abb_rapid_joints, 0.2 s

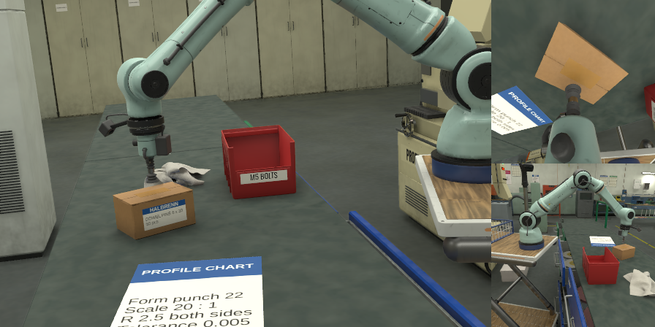R joints -7 47 19 87 -18 50 32, 885 85 98, 0 0 -100, 0 -100 0, 40. Camera 475 1224 406, 19 -95 -23, -98 -17 -7
MoveAbsJ [-7.1,46.7,18.6,86.6,-18.0,49.6,32.0], vmax, fine, tool0;
g_MoveTo 40.0;

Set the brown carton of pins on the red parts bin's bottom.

MoveAbsJ [-6.0,48.4,18.1,86.4,-18.4,48.1,30.8], vmax, fine, tool0;
g_MoveTo 0.0;
